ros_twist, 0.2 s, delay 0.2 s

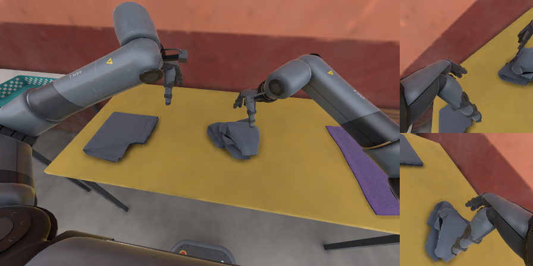R 581 -93 408, 0 -2 -100, 92 40 -1, 96, tips 17 -13 122, 29 106 123, 6 107 125, -18 107 121. L 546 167 510, 0 0 -100, -100 0 0, 96, tips 17 13 122, 29 -106 123, 6 -107 125, -18 -107 121. Base. Head 9 49. Camera 128 12 790, 65 10 -75, 15 -99 0

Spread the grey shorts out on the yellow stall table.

right_twist: {linear: {x: 0.052, y: 0.080, z: -0.128}, angular: {x: 0.01, y: -0.01, z: 0.10}}
right_gripper: {position: 0.096}
right_thumb: {thumb_x: 0.000, thumb_y: 0.000, thumb_z: 0.000}
right_index: {index_x: 0.000, index_y: 0.000, index_z: 0.000}
right_middle: {middle_x: 0.000, middle_y: 0.000, middle_z: 0.000}
right_ring: {ring_x: 0.000, ring_y: 0.000, ring_z: 0.000}
left_twist: {linear: {x: 0.000, y: 0.000, z: 0.000}, angular: {x: 0.00, y: 0.00, z: 0.00}}
left_gripper: {position: 0.096}
left_thumb: {thumb_x: 0.000, thumb_y: 0.000, thumb_z: 0.000}
left_index: {index_x: 0.000, index_y: 0.000, index_z: 0.000}
left_middle: {middle_x: 0.000, middle_y: 0.000, middle_z: 0.000}
left_ring: {ring_x: 0.000, ring_y: 0.000, ring_z: 0.000}
cmd_vel: {linear: {x: 0.000, y: 0.000}, angular: {z: 0.00}}
head: {pan: 0.00, tilt: 0.00}
